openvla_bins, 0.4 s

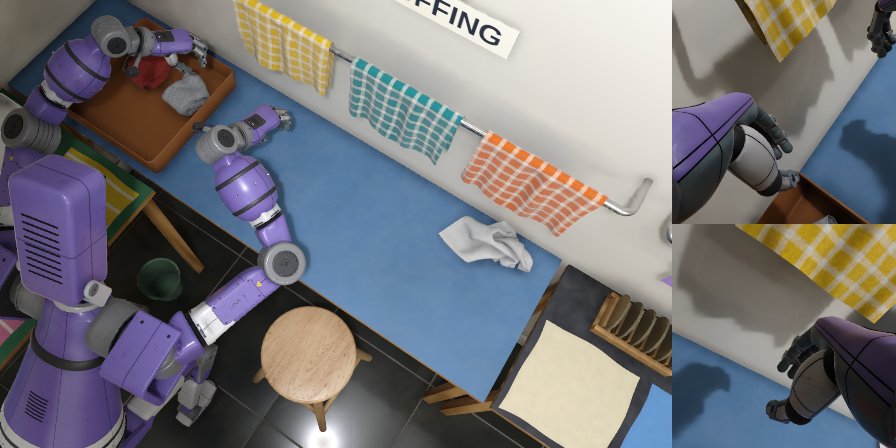R -162 -235 1343, 19 12 97, 64 -77 -3, 36, tips 15 21 124, 21 72 125, 4 72 125, -12 73 122. L -357 -400 1366, 21 25 95, -88 46 7, 22, tips 15 -28 124, 21 -65 125, 4 -65 125, -13 -65 122. Base. Camera 2126, 1 -35 -93

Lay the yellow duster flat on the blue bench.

128 128 128 128 128 128 97 128 128 128 128 128 128 128 128 128 128 128 128 128 128 128 128 128 128 58 128 128 128 128 128 128 128 128 128 128 128 128 128 128 118
